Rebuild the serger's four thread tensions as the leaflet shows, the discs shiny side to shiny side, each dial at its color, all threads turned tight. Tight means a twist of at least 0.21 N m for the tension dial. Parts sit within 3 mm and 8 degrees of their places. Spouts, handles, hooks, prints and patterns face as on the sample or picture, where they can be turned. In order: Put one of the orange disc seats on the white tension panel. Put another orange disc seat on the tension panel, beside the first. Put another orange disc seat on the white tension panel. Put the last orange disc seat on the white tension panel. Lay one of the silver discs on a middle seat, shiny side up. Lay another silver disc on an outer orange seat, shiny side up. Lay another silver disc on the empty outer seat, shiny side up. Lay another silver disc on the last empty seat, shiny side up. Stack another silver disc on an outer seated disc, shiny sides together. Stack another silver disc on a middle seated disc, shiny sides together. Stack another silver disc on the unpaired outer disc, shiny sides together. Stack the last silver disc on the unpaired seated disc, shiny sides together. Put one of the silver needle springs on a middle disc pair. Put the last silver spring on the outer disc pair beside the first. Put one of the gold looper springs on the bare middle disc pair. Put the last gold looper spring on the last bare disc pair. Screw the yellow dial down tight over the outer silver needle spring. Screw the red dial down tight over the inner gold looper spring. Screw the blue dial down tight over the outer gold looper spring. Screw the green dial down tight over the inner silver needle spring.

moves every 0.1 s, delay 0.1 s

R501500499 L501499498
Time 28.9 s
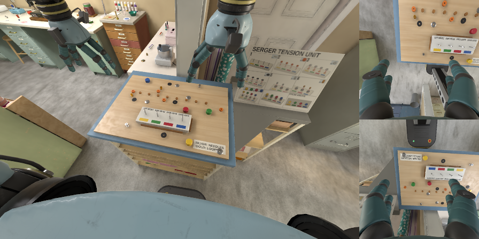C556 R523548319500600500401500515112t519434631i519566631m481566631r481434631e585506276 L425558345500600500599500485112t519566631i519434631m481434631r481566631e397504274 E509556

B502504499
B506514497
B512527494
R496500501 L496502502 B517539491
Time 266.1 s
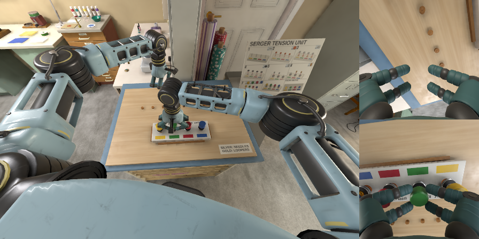C557 R492620319500600500402500482020t519482609i519518609m481518609r481482609e562556289 L476609376500600500463500407028t519522609i519478609m481478609r481523609e426547318 E515557

R501499499500432500500e498495501
R501499499500432500500
R501499498500432500500
R501499498501432500500
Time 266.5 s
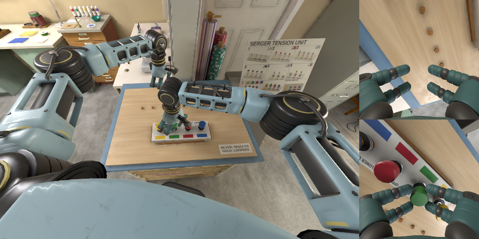C557 R492619320500600500447500415020t519482609i519518609m481518609r481482609e562555289 L476609376500600500463500407028t519522609i519478609m481478609r481523609e426547318 E515557

R501500499501432500500
R500500499501432500500e497497501
R500499499500432500500
R500499499500444500500t500505501i500495500m500495500r500505500
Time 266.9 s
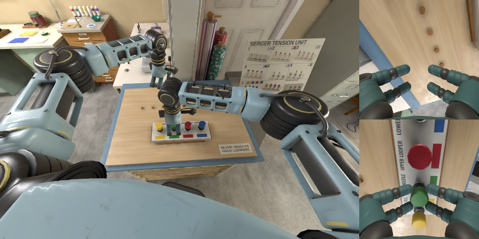C557 R492619320500600500527500404020t519482609i519518609m481518609r481482609e562554289 L476609376500600500463500407028t519522609i519478609m481478609r481523609e426547318 E515557

R501499498500465500500
Rt500505500i500495500m500495500r500505500
R501500499t500505500i500495500m500495500r500505500
R501500499500499500500t500500499i500500499m500499500r500505500
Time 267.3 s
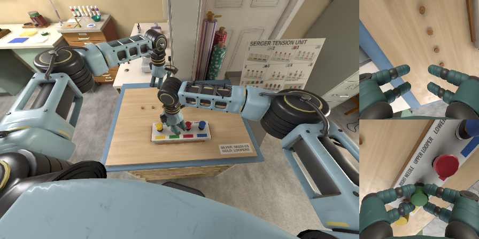C557 R492619319500600500564500423010t519487610i519514610m481514609r481486609e562554289 L476609376500600500463500407028t519522609i519478609m481478609r481523609e426547318 E515557

R501501499t500502498i500496497m500497498r500503498
R501501499500512500500t500506495i500490492m500491493r500508493
R501501499500535500500t500508494i500488491m500488491r500510491e499500500
R501500499500555500500t500506496i500490493m500490493r500509493
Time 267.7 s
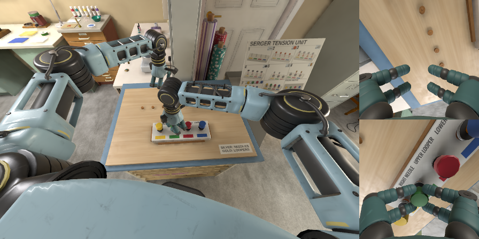C557 R492620320500600500558500418005t519490608i519511608m481512608r481489608e562554289 L476609377500600500463500407028t519522609i519478609m481478609r481523609e426547318 E515557

R500499499500565500500m500489493r500510493
R500499499500567500500t500506496i500489492m500488491r500511491
R500499499500568500500t500507495i500488491m500487490r500513490e499502500
R500499499500568500500i500488490m500486489r500513489
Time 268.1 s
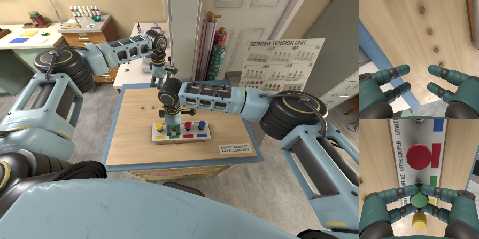C557 R492620320500600500485500401004t519490607i519510608m481512608r481489608e562556289 L476609377500600500463500407028t519522609i519478609m481478609r481523609e426547318 E515557

R500499499500568500500
R500499499500568500500
R500499499500568500500e499501500
R500499499500568500500
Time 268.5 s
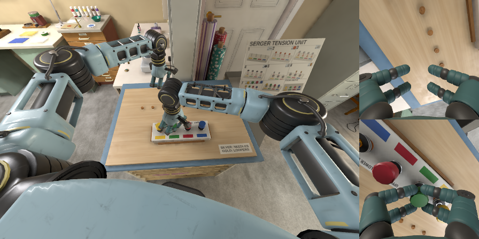C557 R492620319499600500417500445003t519490607i519510608m481511608r481489608e562556289 L476609377500600500463500407028t519522609i519478609m481478609r481523609e426547318 E515557

R500499499500568500500
R500499499499568500500
R500499499499568500500e500503499
R501499499500568500500
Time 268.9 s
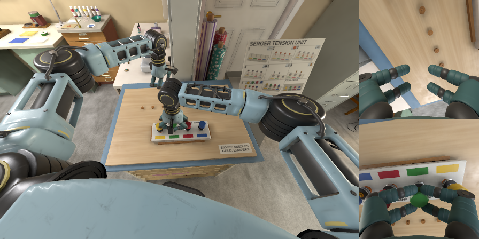C557 R492620319500600500403500524003t519490607i519510608m481511608r481489608e562558289 L476609377500600500463500407028t519522609i519478609m481478609r481523609e426547318 E515557

R501499499500568500500
R501499499500569500500
R501499499500569501500e499504500
R501499499500568501500
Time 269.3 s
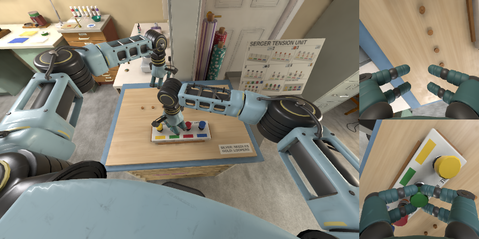C557 R492620319501600500463500593003t519490607i519510607m481511608r481489608e562559289 L476609377500600500463500407028t519522609i519478609m481478609r481523609e426547318 E515557

R501499499500568501500
R501499499500568501500
R501499499500568500500e500504499
R501499499500568500500t500507496i500488492m500486488r500514488
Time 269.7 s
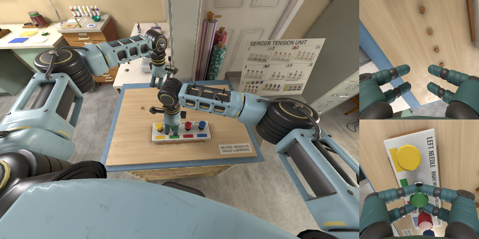C557 R492620319500600500543500590003t519490607i519510608m481511608r481489608e562561288 L476609376500600500463500407028t519522609i519478609m481478609r481523609e426547318 E515557

R501499499500568500500
R501499499501568500500
R501500499501568500500e500504499
R501500499500556500500t500503498i500494496m500492494r500508494
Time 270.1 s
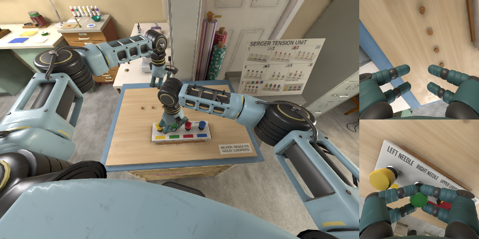C557 R492620320500600500596500529003t519491607i519510608m481511608r481489608e562563288 L476609377500600500463500407028t519522609i519478609m481478609r481523609e426547318 E515557

R501500499500535500500t500500499i500500499m500500499r500501500
R501500499500516500500t500498500i500502500m500502500r500498500
Rt500496500i500504500m500505500r500496500
Rt500494500i500506500m500506500r500494500
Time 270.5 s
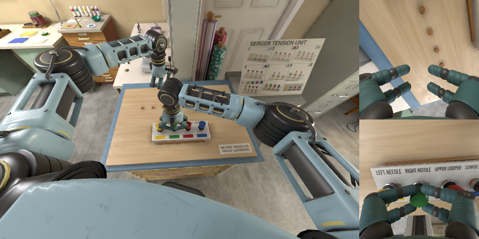C557 R492620320500600500600500498007t519489608i519512608m481513608r481487608e562563288 L476609377500600500463500407028t519522609i519478609m481478609r481523609e426547318 E515557

Rt500493501i500507500m500506500r500493500
R500499498i500506501m500504501r500494501
Rt500498501i500502501m500501501r500499501
R500499498500487500500m500499501
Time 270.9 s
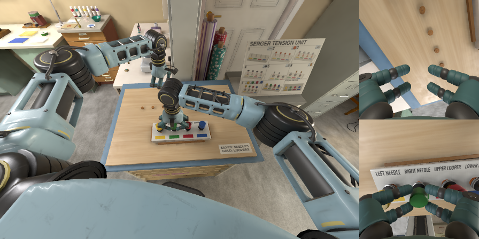C557 R492620319500600500600500498021t519482608i519518609m481519608r481480609e562563288 L476609376500600500463500407028t519522609i519478609m481478609r481523609e426547318 E515557

R501499499500465500500
R501499499500446500500r500501500
R501499499500436500500
R501499499500433500500e499492502
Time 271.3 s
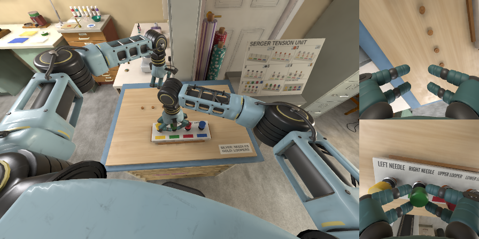C557 R492620320500600500592500540020t519482609i519518609m481518609r481482609e562562288 L476609376500600500463500407028t519522609i519478609m481478609r481523609e426547318 E515557

R501499498500432500500
R501499499500432500500
R500499499500432501500
R501500499500432500500e500494501
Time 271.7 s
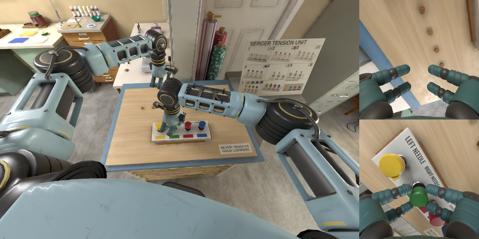C557 R492620320500600500532500595020t519482609i519518609m481518609r481482609e562560288 L476609376500600500463500407028t519522609i519478609m481478609r481523609e426547318 E515557

R501500498500432500500
R501499499500432500500
R500499499500432500500
R501499499500432500500e498496501
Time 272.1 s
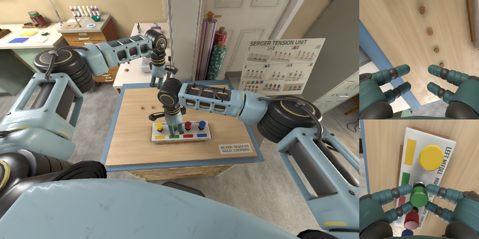C557 R492620320500600500443500582020t519482609i519518609m481518609r481482609e562558289 L476609376500600500463500407028t519522609i519478609m481478609r481523609e426547318 E515557

R501499499500432500500
R501499499500432500500
R501499499500432500500e498496501
R501499498500432500500
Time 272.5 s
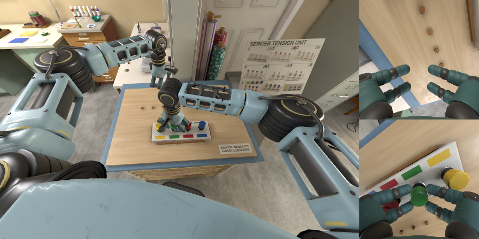C557 R492620320500600500401500513020t519482609i519518609m481518609r481482609e562557289 L476609376500600500463500407028t519522609i519478609m481478609r481523609e426547318 E515557

R500499498500432500500
R500499498500432500500e500496500
R501499499500432500500
R501499499500432500500
